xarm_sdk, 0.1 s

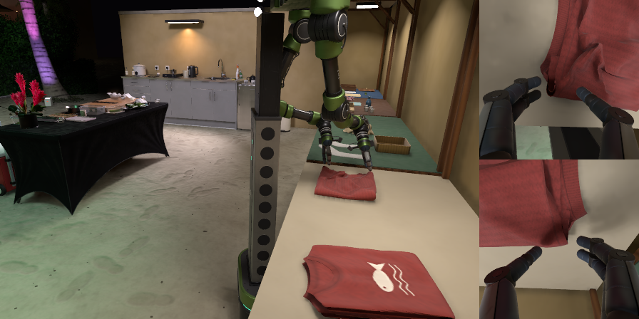R 442 28 872, 28 -18 -94, 33 94 -8, 53, tips 0 -35 145, 12 35 146, -12 35 147. L 246 105 871, 8 -25 -97, -14 -96 23, 54, tips 0 36 145, 12 -35 147, -12 -35 147. Base. Camera -311 -1538 1448, 4 95 -32, 100 -4 1
right.set_servo_cartesian([441.6, 28.2, 871.7, -174.9, 18.6, 162.5])
right.set_gripper_position(359)
right.move_thumb(0.0, -35.4, 145.3)
right.move_index(11.5, 34.8, 146.4)
right.move_middle(-11.5, 35.2, 146.7)
left.set_servo_cartesian([246.2, 105.4, 871.0, 166.5, -6.4, -7.0])
left.set_gripper_position(363)
left.move_thumb(0.0, 35.8, 145.5)
left.move_index(11.5, -35.3, 146.6)
left.move_middle(-11.5, -35.3, 146.6)
base.move(0.0, 0.0, 0.0)

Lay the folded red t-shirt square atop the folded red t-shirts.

right.set_servo_cartesian([440.7, 30.9, 860.8, -174.4, 17.1, 162.9])
right.set_gripper_position(329)
right.move_thumb(0.0, -33.1, 145.3)
right.move_index(11.5, 33.0, 146.4)
right.move_middle(-11.5, 33.3, 146.7)
left.set_servo_cartesian([246.0, 106.2, 860.4, 167.3, -5.4, -6.7])
left.set_gripper_position(334)
left.move_thumb(0.0, 33.5, 145.5)
left.move_index(11.5, -33.4, 146.5)
left.move_middle(-11.5, -33.4, 146.6)
base.move(0.0, -0.1, 0.0)
